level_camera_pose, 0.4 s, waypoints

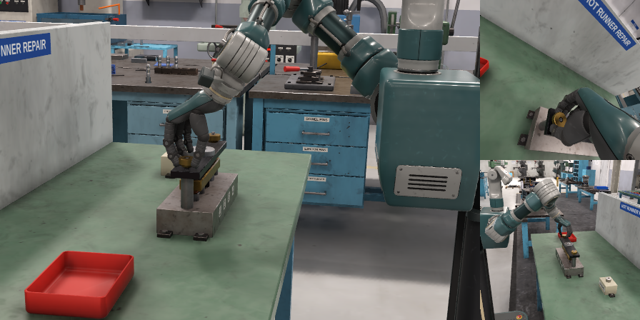R -92 305 1221, 1 100 -1, -91 2 42, 22, tips 17 29 124, 21 65 125, 4 67 125, -12 61 122, -28 63 109. Base. Camera 450, 1 24 97, 100 -2 0
R477576555501600499409502542022t500500500i500500500m500500500r500500500l500500500 B500500500

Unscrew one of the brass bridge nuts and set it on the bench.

R478576556501600499409501459007t496517494i499489497m500494498
